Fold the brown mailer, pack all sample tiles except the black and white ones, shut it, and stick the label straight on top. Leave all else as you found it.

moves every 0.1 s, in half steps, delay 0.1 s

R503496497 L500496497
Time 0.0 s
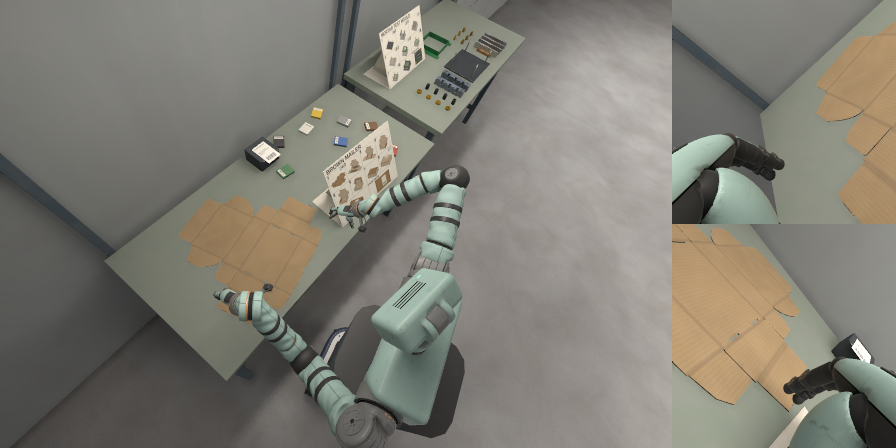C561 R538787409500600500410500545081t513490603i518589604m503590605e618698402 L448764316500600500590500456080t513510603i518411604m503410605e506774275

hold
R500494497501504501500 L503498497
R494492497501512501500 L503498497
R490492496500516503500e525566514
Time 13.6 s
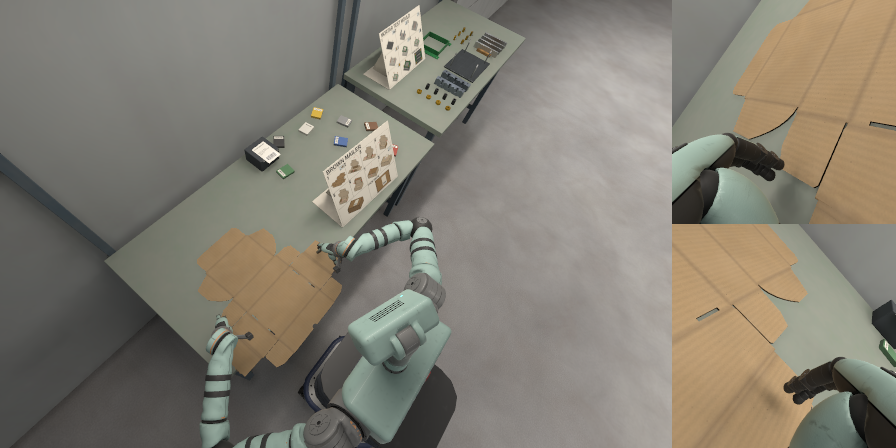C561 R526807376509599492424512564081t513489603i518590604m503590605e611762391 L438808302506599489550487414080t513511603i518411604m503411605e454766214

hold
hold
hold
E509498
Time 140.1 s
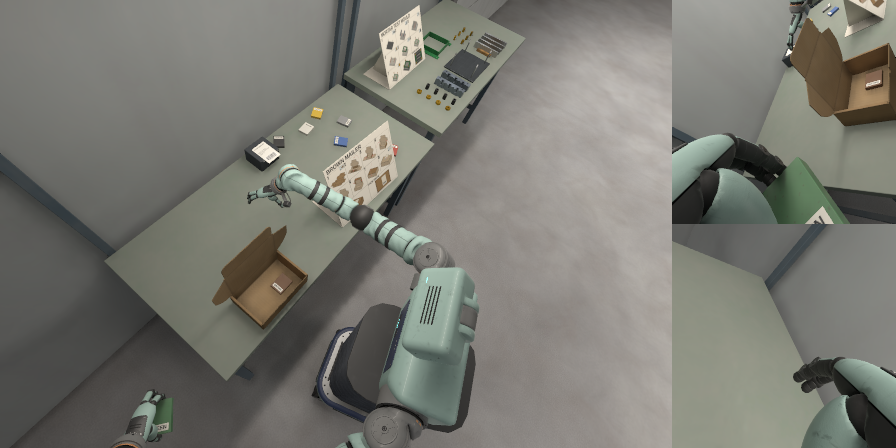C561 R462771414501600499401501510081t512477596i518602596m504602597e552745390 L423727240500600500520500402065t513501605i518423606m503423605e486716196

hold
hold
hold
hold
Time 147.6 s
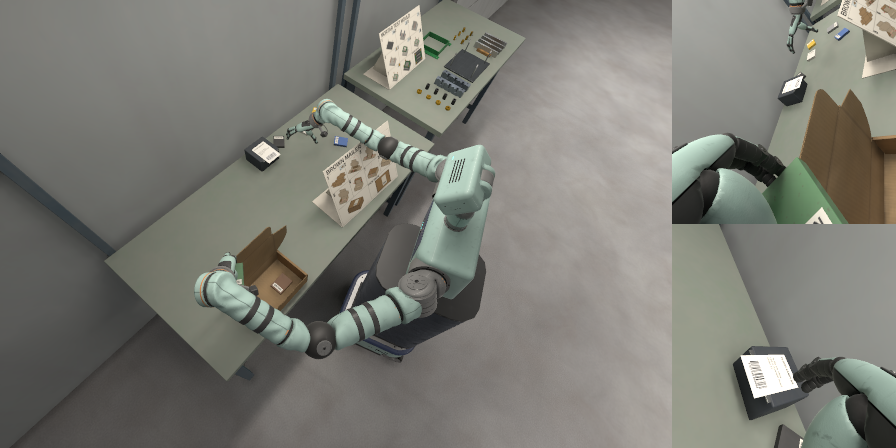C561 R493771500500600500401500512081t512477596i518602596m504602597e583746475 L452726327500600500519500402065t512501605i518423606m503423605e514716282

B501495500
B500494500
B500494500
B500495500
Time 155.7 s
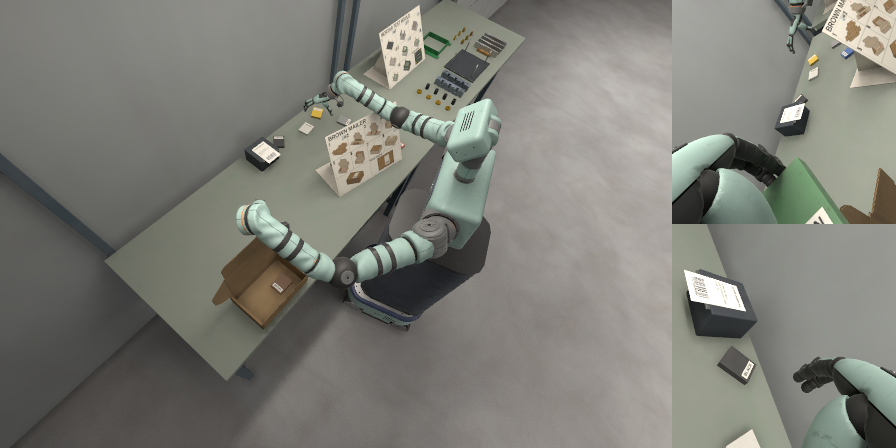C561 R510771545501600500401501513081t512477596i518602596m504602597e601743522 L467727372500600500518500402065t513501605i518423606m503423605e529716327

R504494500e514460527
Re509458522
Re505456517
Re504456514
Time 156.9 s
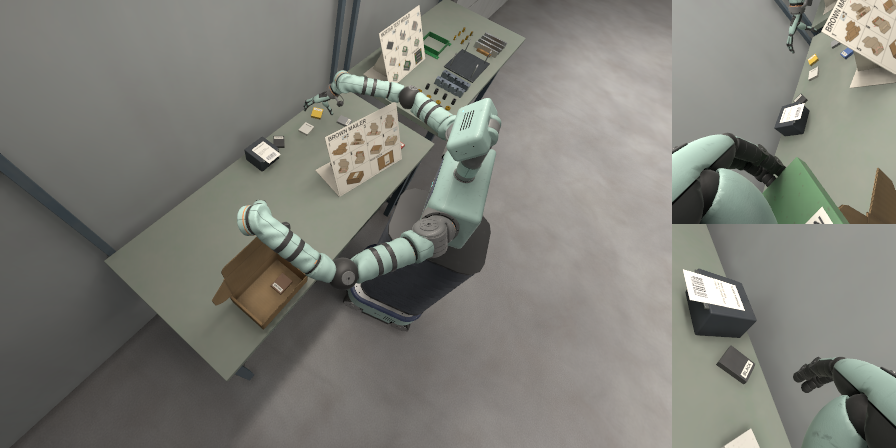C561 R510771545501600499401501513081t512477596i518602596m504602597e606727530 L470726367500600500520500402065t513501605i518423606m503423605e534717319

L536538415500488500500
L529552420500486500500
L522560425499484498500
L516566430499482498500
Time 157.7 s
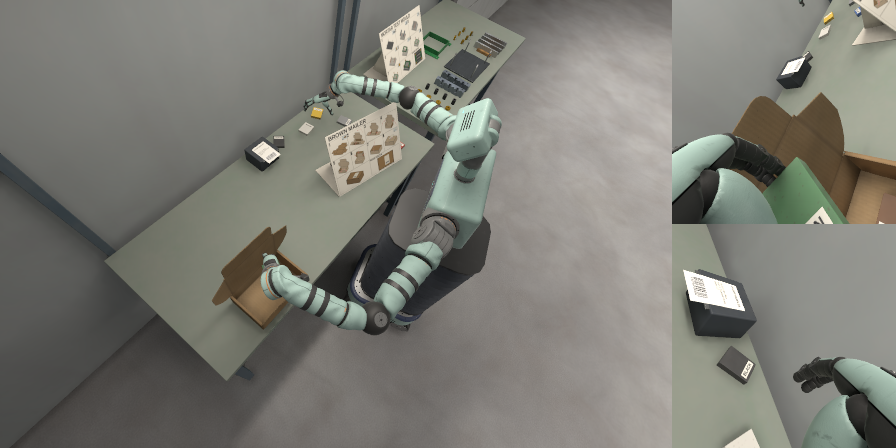C561 R510771545500600500401500513081t512477596i518602596m504602597e605727530 L477753335500600500546500411065t513501605i518423606m503423605e555730297

L476586473498472501500
L469586487498470501500
L465586500498470501500
L465586509498468501500
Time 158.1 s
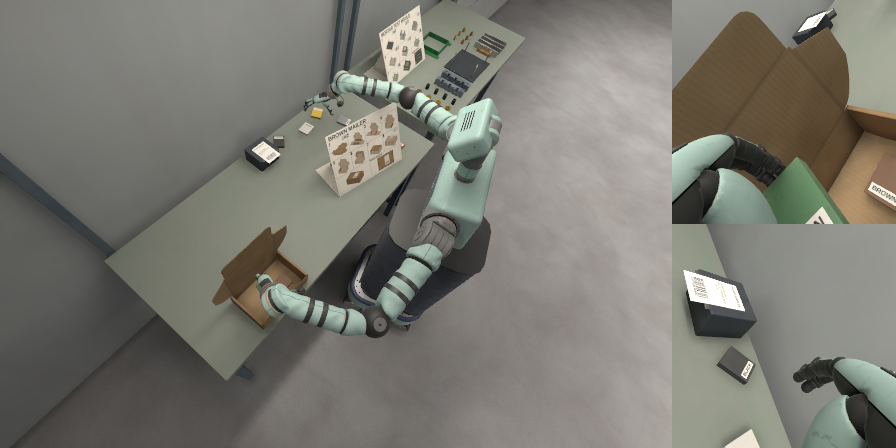C561 R510771545500600500401501513081t512477596i518602596m504602597e605727530 L471773329501600500564500424065t513501605i518423606m503423605e555740300

L469584513499468503500
L481580512499478503500
L495578509
L500578504
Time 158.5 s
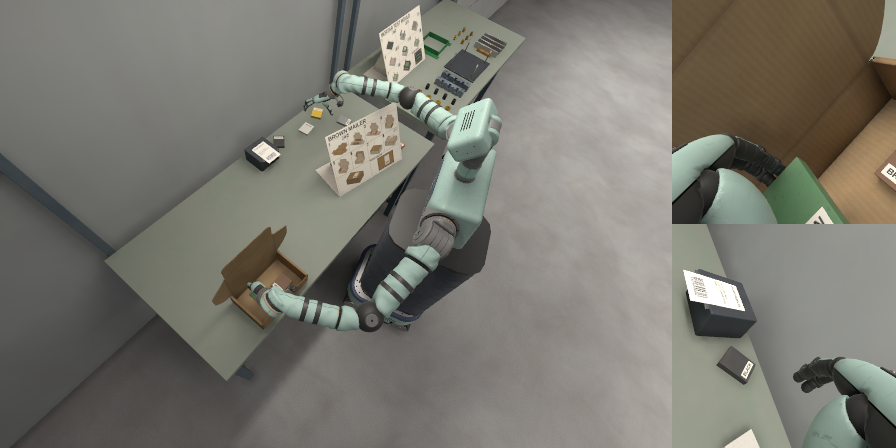C561 R510771545500600500401501513081t512477596i518602596m504602597e605727530 L465793331501600500578499437065t513501605i518423606m503423605e554750306

L502576504
L503564503
L503550503
L502534504
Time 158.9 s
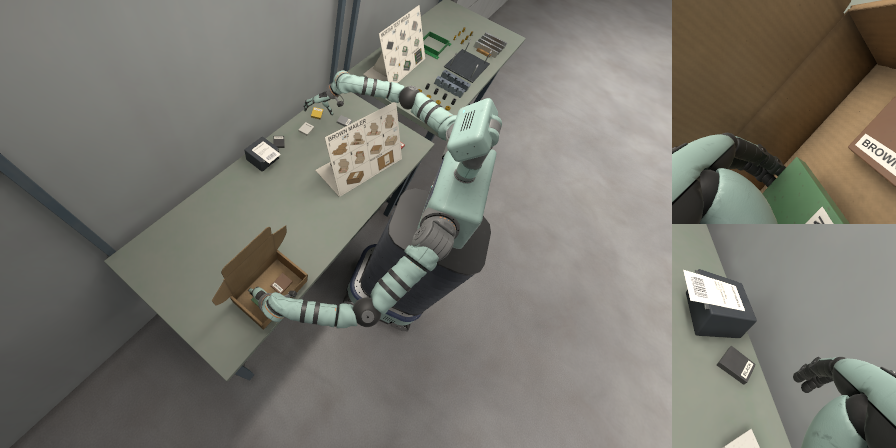C561 R510771545500600500401501513081t512477596i518602596m504602597e605727530 L465810331501600500578500437065t513501605i518423606m503423605e554757311

L502520504
L503506501
hold
hold
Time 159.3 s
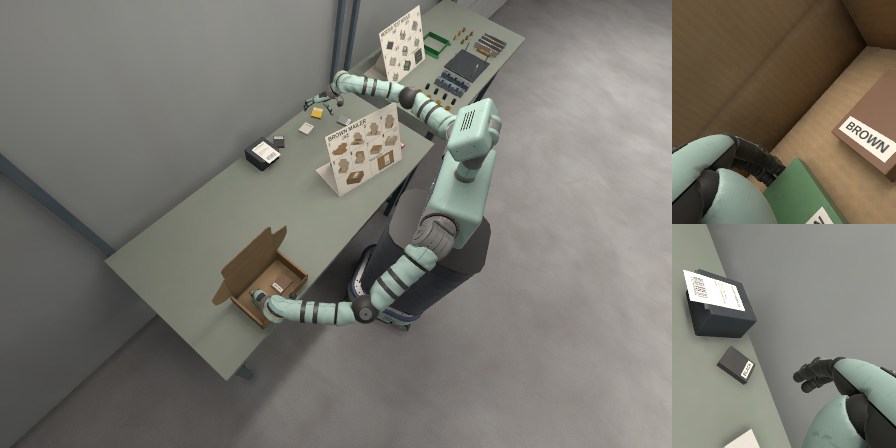C561 R510771545500600500401500513081t512477596i518602596m504602597e605727530 L465814331500600500578500437065t513501605i518423606m503423605e553758312

hold
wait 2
L501494502
hold
hold
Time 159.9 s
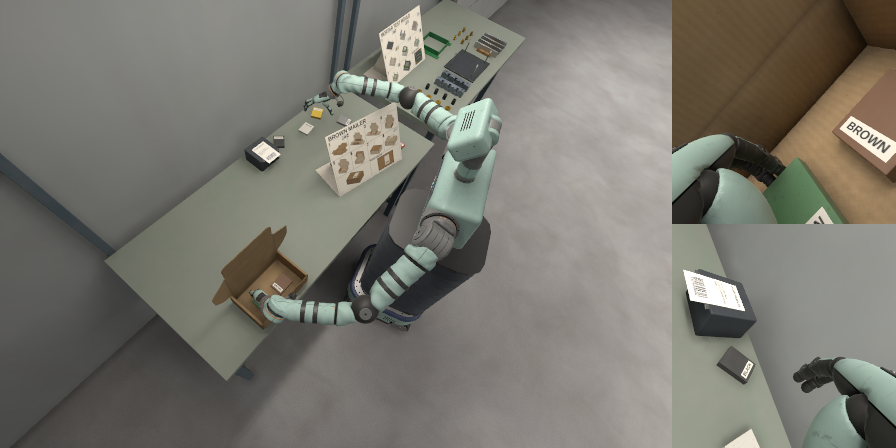C561 R510771545500600500401500513081t512477596i518602596m504602597e605727530 L465814331500600500578500437065t513501605i518423606m503423605e553758312

hold
L503494501t500493501i500504501m500503500
L503490501t500501500i500501500m500501500
L503480501i500499500m500499500
L504468500t500501500i500498500m500498500
L503444501t500501500i500497500m500497500
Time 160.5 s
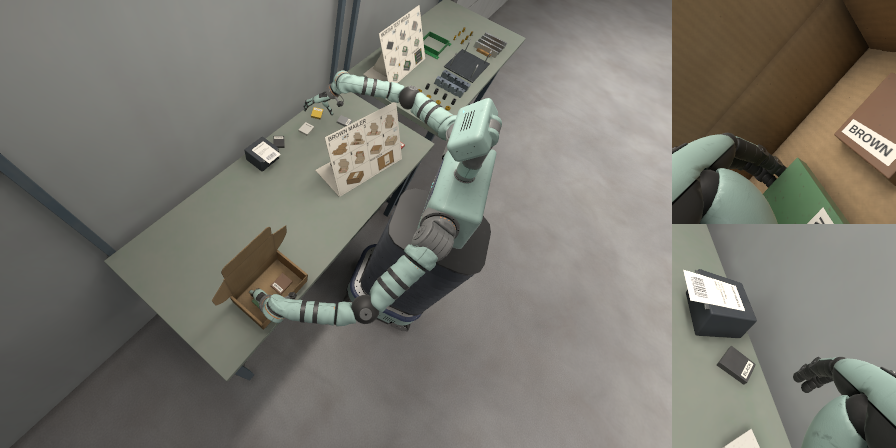C561 R510771545500600500401501513081t512477596i518602596m504602597e605727530 L465812332500600500578500437068t513503605i518422606m503422605e554757311

L503422501t500504500i500495500m500493500
L502410499t500508498i500491498m500489500
L502414499t500506499
L503446501i500495499
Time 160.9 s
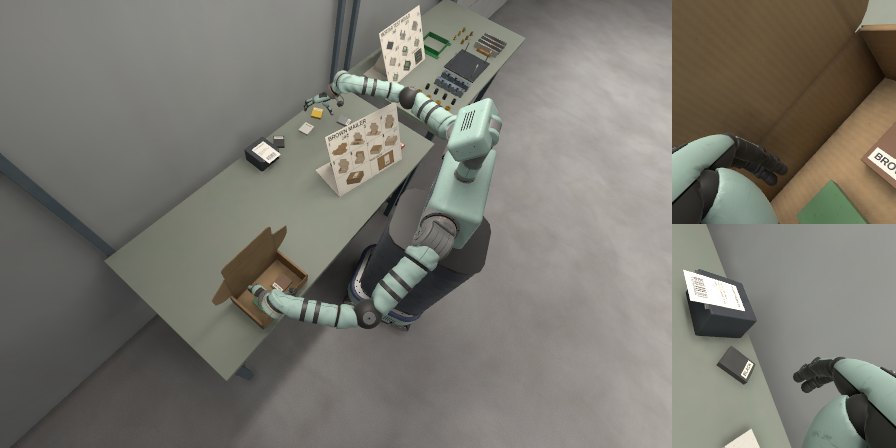C561 R510771545500600500401500513081t512477596i518602596m504602597e605727530 L465795331500600499578500437080t513509604i518415605m503413605e554749305

L503480501
Li500499500
hold
hold
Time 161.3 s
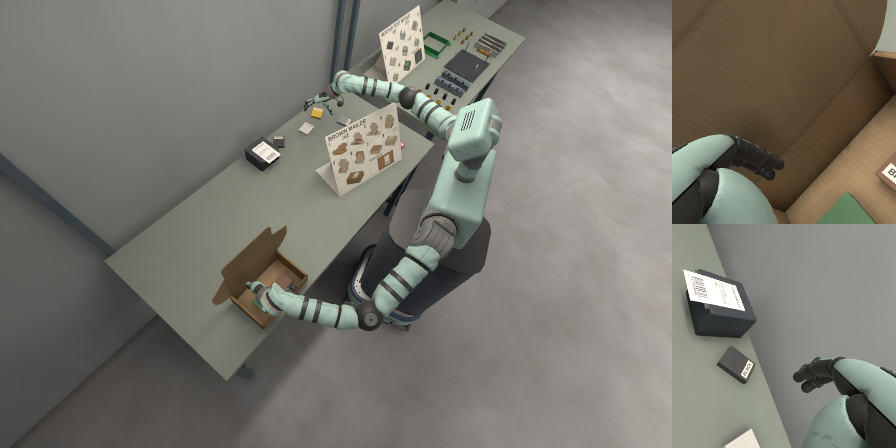C561 R510771545500600500401501513081t512477596i518602596m504602597e605727530 L465791332500600500578500437080t513510603i518411604m503410605e554748305

hold
L537484521501498497500t500496501i500505501m500505500
L573472543502498495500t500490501i500511501m500511500
L583470556503500492500t500488501i500512501m500512500
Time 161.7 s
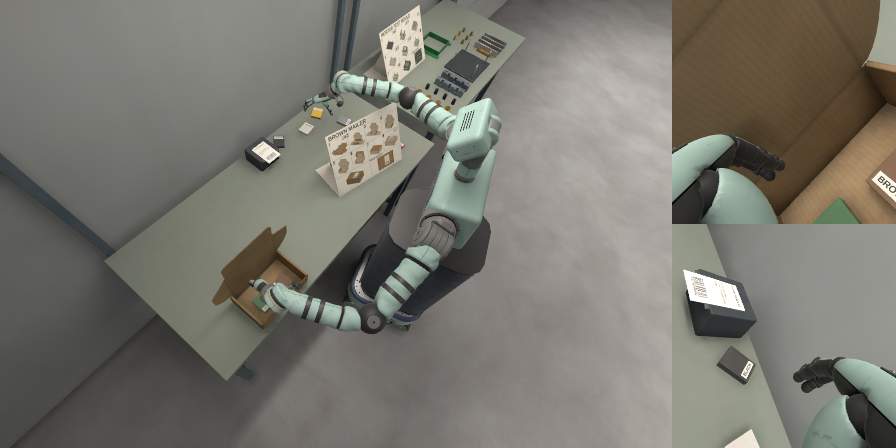C561 R510771545501600500401501513081t512477596i518602596m504602597e605727530 L472788336502600500578499438078t513506604i518416606m503415605e559746300

L579474564504502490500t500487500i500509499m500512500
L573478569503502488500t500488500i500508499m500512500
L568480573503500488500t500489500i500510500m500511500e505488491
L563482577503500488500t500495500i500503500m500502500e496494500
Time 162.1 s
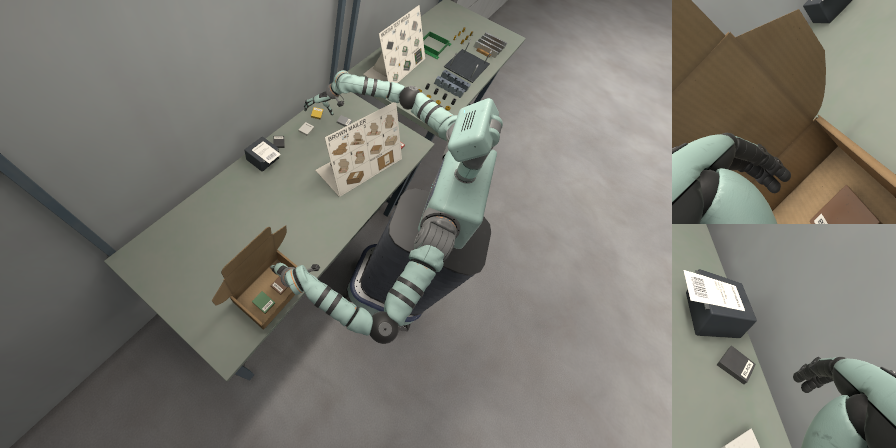C561 R510771545500600500401500513081t512477596i518602596m504602597e605727530 L488784351509600502578494438049t513491604i518429605m503430605e563742295

L561486581505500487500i500501500m500501500
L555488583505500487500i500501500
L552488586504502485500t500495500i500505500m500503500
L547490591504502485500t500499500i500502500m500502500
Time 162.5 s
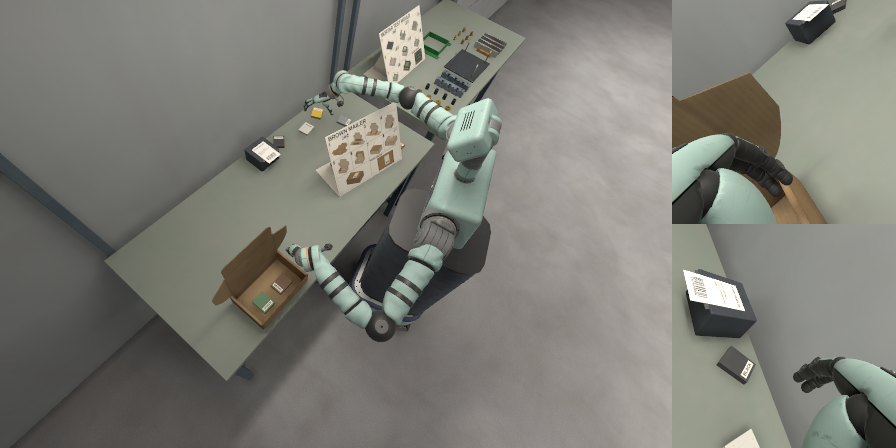C561 R510771545500600500401500513081t512477596i518602596m504602597e605727530 L501782369519598504577488437044t513489604i518432605m503431605e559741297

L544492592506500484500t500497500i500502500e459522541
L539492592506500484500t500492499i500505499m500503499e457528551
L536494594506500484500t500498500i500502500m500501500
L532496595506500482500t500502500i500499500m500501500
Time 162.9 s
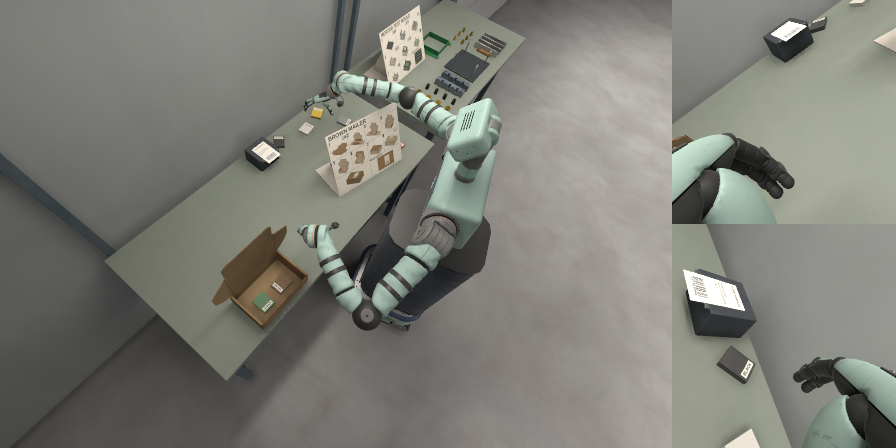C561 R510771545500600500401500513081t512477596i518602596m504602597e605727530 L509781390530595508575481437035t513483604i517437605m503434605e549745307

L527498595506500482500i500498500
L526500596506500482500
L524500596506500482500t500501500
L519500596507500482500e469528585
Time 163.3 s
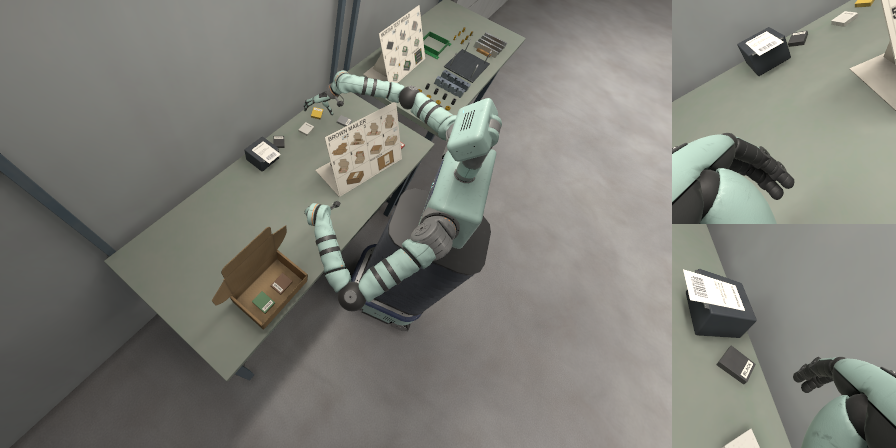C561 R510771545500600500401500513081t512477596i518602596m504602597e605727530 L515781412544589511572472436040t513487604i518435605m503434605e539749324

L517502595507500482500e476528586
L515504596507500480500e479520589
L513504597507500480500e485516591
L512506595508498479500
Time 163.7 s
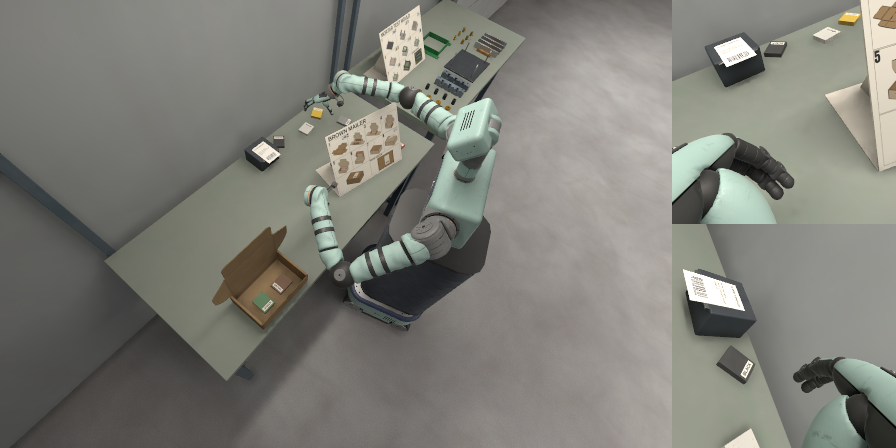C561 R510771545500600500401500513081t512477596i518602596m504602597e605727530 L519782434558580514566464434040t513487604i518435605m503434605e534754344

L510508596508498479500
L509510596508498479500
L510514596508498477500
L516520593509498476500
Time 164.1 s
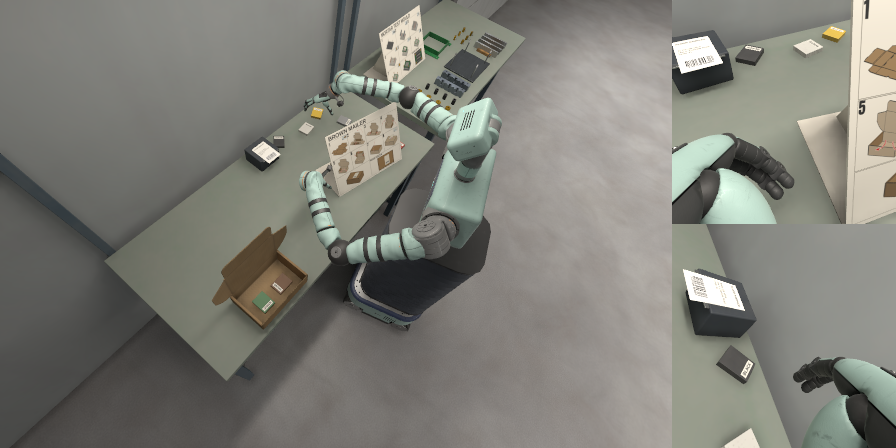C561 R510771545500600500401500513081t512477596i518602596m504602597e606727530 L521785456571568518559455433040t513487604i518435605m503434605e534755365

L522522582508498477500
L516514548505498487500
hold
hold
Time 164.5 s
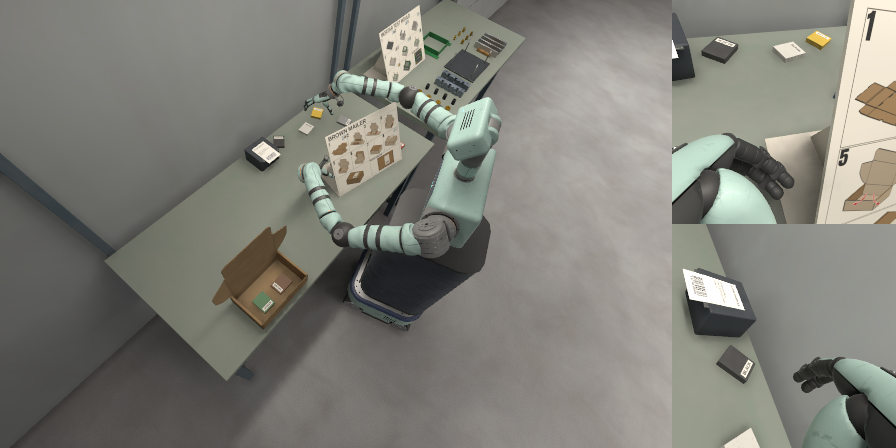C561 R510771545500600499401500513081t512477596i518602596m504602597e606727530 L525788469578559520554451431040t513487604i518435605m503434605e537756377

hold
hold
hold
L499498498
L498498496
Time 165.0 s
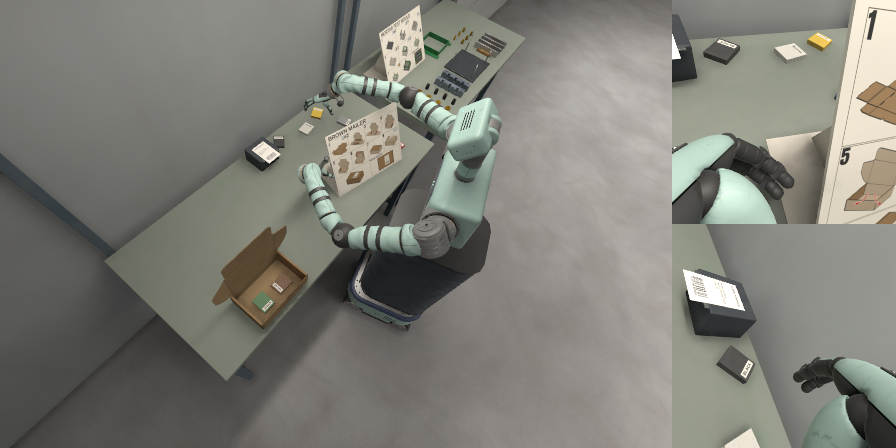C561 R510771545500600500401500513081t512477596i518602596m504602597e606727530 L524788468578559521555452431040t513487604i518435605m503434605e537756376

L500498496
hold
hold
L518508501t500497500i500502500m500502500
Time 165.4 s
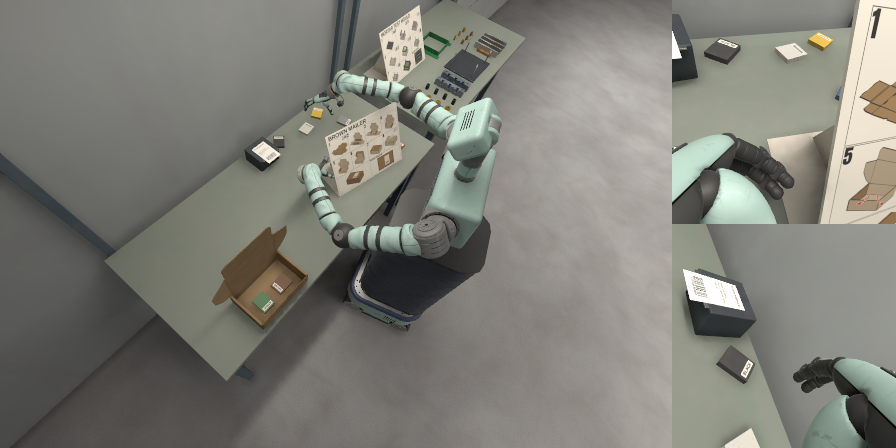C561 R510771545500600500401500513081t512477596i518602596m504602597e606727530 L524788468578559521555452431040t513487604i518435605m503434605e537756376

L533520506t500495500i500505500m500505500
L537524506
L537522506t500496500i500504500m500504500
L532518504t500496500i500504500m500504500
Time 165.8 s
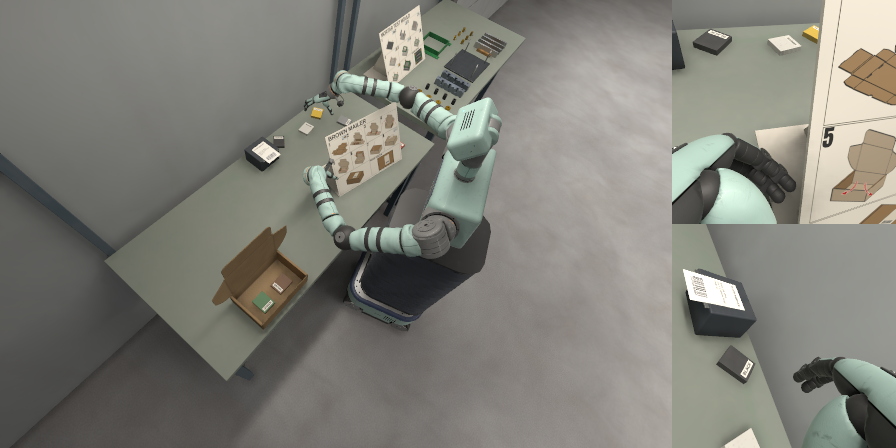C561 R510771545500600500401500513081t512477596i518602596m504602597e606727530 L532794470578559521555452431030t513482604i517439605m503439605e540760376

L523512503t500496500i500504500m500504500
L520510502t500496500i500504500m500504500
L518510501t500496500i500504500m500504500
L511504500t500496500i500504500m500504500
